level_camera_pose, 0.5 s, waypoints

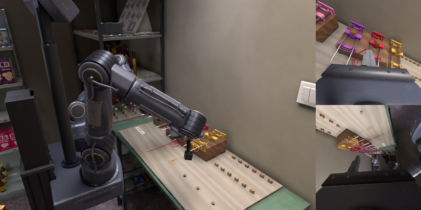R 92 440 764, -2 62 79, -100 1 -4, 50. L 85 537 1115, 67 57 47, 69 -26 -68, 0. Base. Camera 1522, -1 37 93, 100 2 0
R523610441498562579400501496050 L521634529567557547569474432000 B500500500

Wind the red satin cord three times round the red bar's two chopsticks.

L532647506567558547569475432000
